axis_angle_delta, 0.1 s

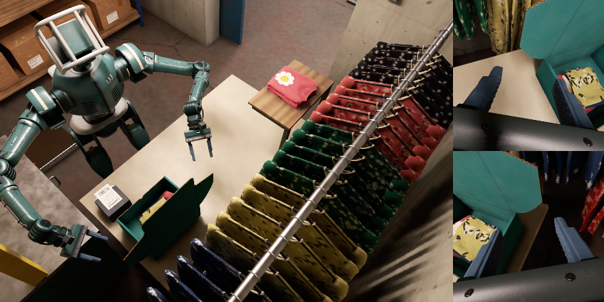R 663 -351 282, 60 52 -60, 65 -76 0, 66. L 594 182 272, 71 -34 -61, -43 -90 0, 66. Base. Camera 1206 -268 1501, -39 37 -84, 66 75 3

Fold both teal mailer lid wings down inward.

right position: 3.3 2.3 -0.7; rotation: 0.47 -0.47 0.74 7.4
left position: 3.8 -1.4 -0.6; rotation: -0.33 -0.52 -0.79 7.6
base: 0.0 0.0 0.0
